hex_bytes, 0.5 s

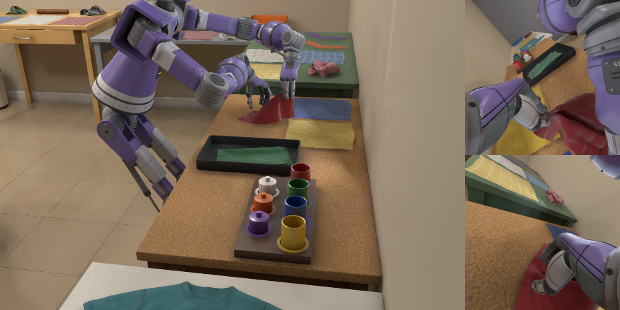R 84 693 1904, 1 100 1, 76 -1 65, 44, tips 15 18 124, 21 76 125, 4 77 125, -13 77 122. L 193 629 1811, 0 100 0, 21 0 98, 0, tips 15 -33 126, 22 -47 124, 8 -48 126, -12 -47 122. Base. Camera 1541, -1 44 90, 100 2 0

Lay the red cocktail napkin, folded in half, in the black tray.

7CC8C78BA8008008005438017D38017FF83280280082D8028008318017FD7FC80580080180EFFF800800800800800800800800800800800800800800800
